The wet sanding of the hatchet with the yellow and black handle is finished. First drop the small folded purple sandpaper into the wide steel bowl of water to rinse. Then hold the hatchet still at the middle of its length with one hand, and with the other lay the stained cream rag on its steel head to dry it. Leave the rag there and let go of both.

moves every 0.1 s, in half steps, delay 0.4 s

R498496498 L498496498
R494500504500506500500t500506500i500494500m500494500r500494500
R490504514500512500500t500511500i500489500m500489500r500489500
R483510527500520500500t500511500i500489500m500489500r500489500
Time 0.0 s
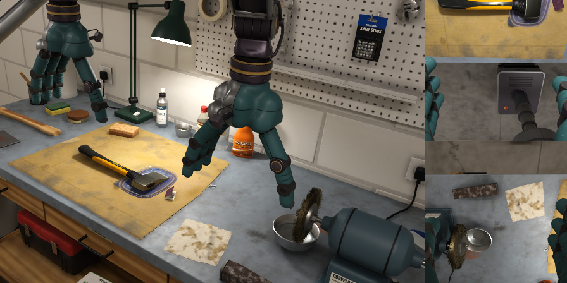C526 R521618448500600500417500556202t500381732i537616735m500616735r463616735e490467361 L405610527500600500582500443202t500620732i537383734m500383734r463383734e348458455

R477512539500528500500t500509499i500489499m500489499r500489499
R475516545500532498500t500507499i500489499m500489499r500489499 L498498498
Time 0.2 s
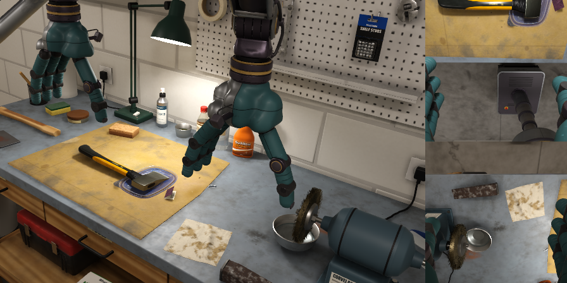C526 R521618448500600500418500557202t500381732i537616735m500616735r463616735e490467361 L405610527500600500582500443202t500620732i537383734m500383734r463383734e348458455

R473516547500534498500t500506500i500489500m500489500r500489500
R471518547500534500500t500507500i500488500m500488500r500488500
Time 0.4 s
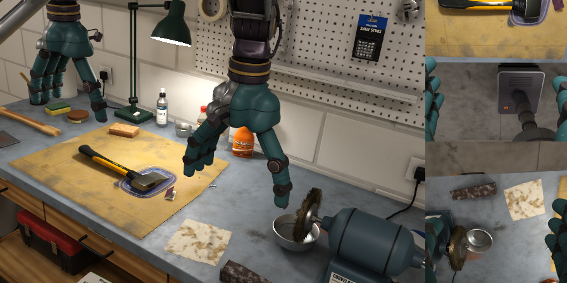C526 R520619450500600500421500562191t500389733i537608735m500608735r463608735e490468362 L405610527500600500582500443202t500620732i537383734m500383734r463383734e348458455

R471518547502534500500t500508500i500487500m500487500r500487500
R473518549502536498500t500508500i500488500m500488500r500488500
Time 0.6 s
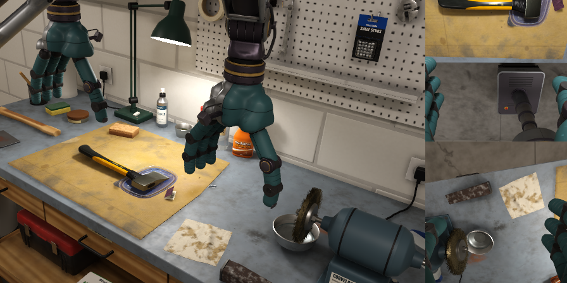C526 R518621454500600500427500568182t500393732i537603735m500603735r463603735e489469366 L405610527500600500582500443202t500620732i537383734m500383734r463383734e348458455

R471518549502536498500t500508500i500488500m500488500r500488500
R473518549502534500500t500509499i500488500m500488500r500488500
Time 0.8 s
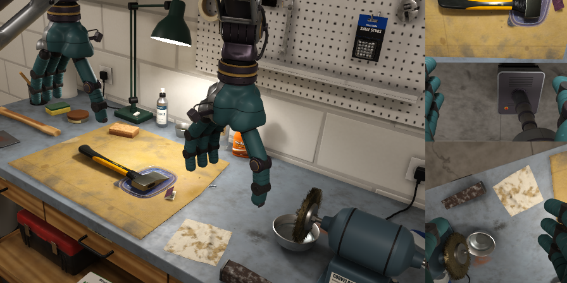C526 R515624461500600499440501580169t500397732i537595734m500595734r463595734e487471372 L405610527500600500582500443202t500620732i537383734m500383734r463383734e348458455

R473520547502534500500t500510499i500488500m500488500r500488500
R473518547502536500500t500511499i500488500m500488500r500488500
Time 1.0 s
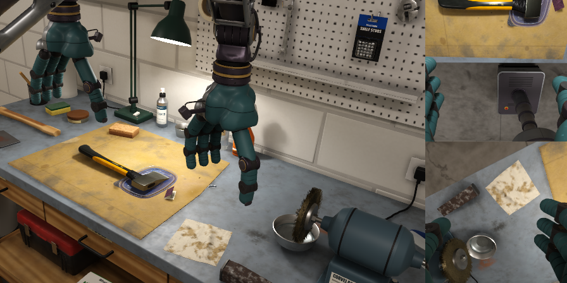C526 R512626466500600499451501587156t500402732i537586734m500586734r463586734e486473377 L405610527500600500582500443202t500620732i537383734m500383734r463383734e348458455

R471518549502536498500t500511500i500488500m500488500r500488500
R473518549502534498500t500511500i500488500m500488500r500488500
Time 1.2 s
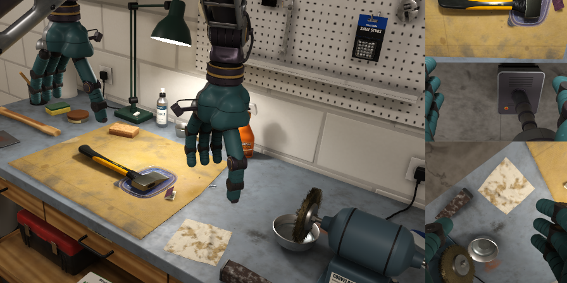C526 R509628472500600499465501594145t500406732i537580734m500580734r463580734e483475383 L405610527500600500582500443202t500620732i537383734m500383734r463383734e348458455

R471518547502534500500t500512500i500488500m500488500r500488500
R473518547502536500500t500512500i500488500m500488500r500488500
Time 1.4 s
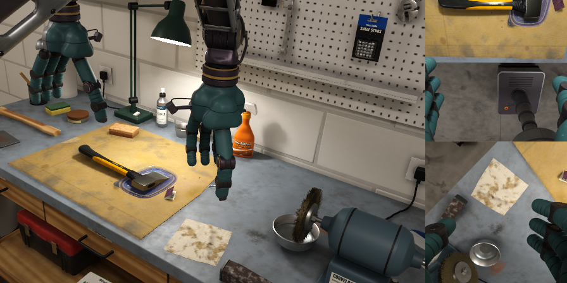C526 R506631477500600499478501598132t500412732i537572734m500572734r463572734e481478389 L405610527500600500582500443202t500620732i537383734m500383734r463383734e348458455

R475520547502536498500t500511500i500488500m500488500r500488500
R473520549502534498500t500512500i500488500m500488500r500488500
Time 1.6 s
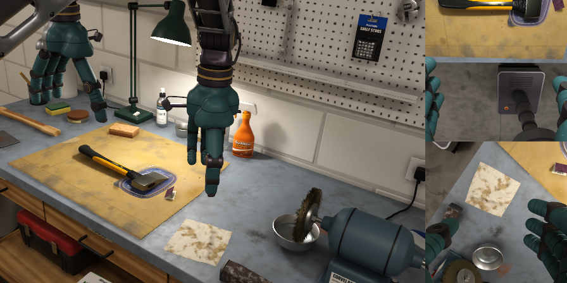C526 R503633483500600499492501600119t500418732i537565734m500565734r463565734e478481394 L405610527501600500582500443202t500620732i537383734m500383734r463383734e348458455

R473522547504534498500t500512500i500488500m500488500r500488500
R475524545504536500500t500512500i500488500m500488500r500488500
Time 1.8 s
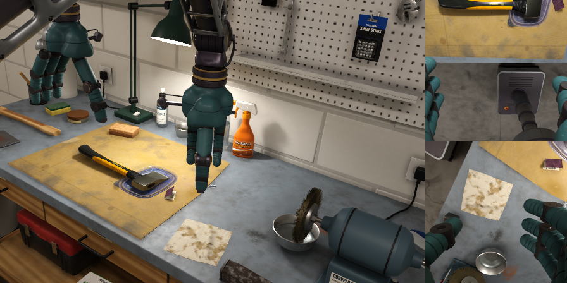C526 R501635487500600499503501600109t500423732i537560734m500560734r463560734e475484399 L405610527501600500582500443202t500620732i537383734m500383734r463383734e348458455

R475526543502536500500t500512500i500488500m500488500r500488500
R477530543502536500500t500512500i500495500m500495500r500495500
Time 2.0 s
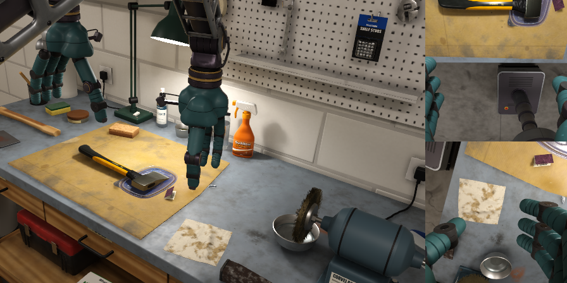C526 R498638494500600498521502598092t500431732i537551734m500551734r463551734e472487404 L405610527501600500582500443202t500620732i537383734m500383734r463383734e348457455

R477532543504534498500t500512500i500495500m500495500r500495500
R479534539504534498500t500512500
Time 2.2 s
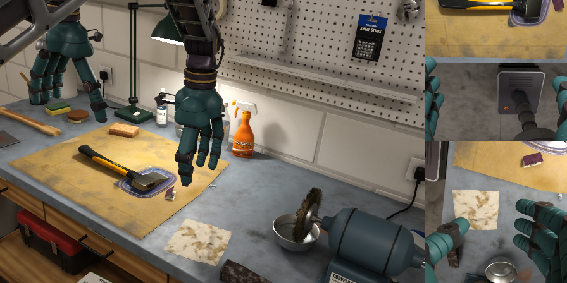C526 R496640499500600499531501595082t500436732i537546735m500546735r463546735e469491409 L405610527501600500582500443202t500620732i537383734m500383734r463383734e348457455

R479534539502536498500t500512500
R481538537502536498500t500507500i500499500m500500501r500500501
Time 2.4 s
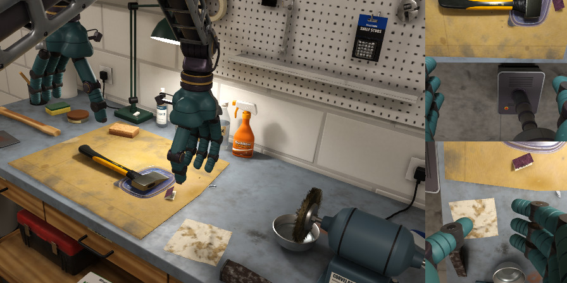C526 R493643504499600498544502590068t500442732i537539735m500539735r463539735e466496414 L405610527501600500582500443202t500620732i537383734m500383734r463383734e348457455

R479540535504536498500t500506498i500496499m500496499r500496499
R483542533504536500500t500502500i500499500m500499500r500499500
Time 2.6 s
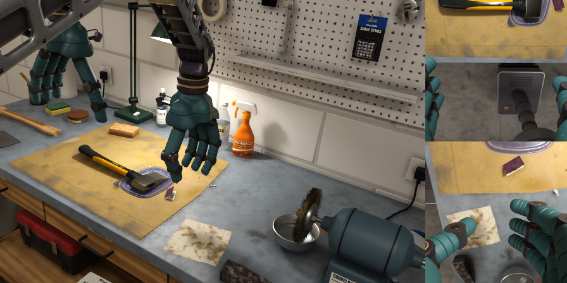C526 R491647509500600499556501583059t500449732i537536734m500536734r463536734e463501418 L405610527501600500582500443202t500620732i537383734m500383734r463383734e348457455

R483544531504534500500t500502500i500499500m500498499r500498499
R485544524504532498500t500510498i500496499m500495499r500495499
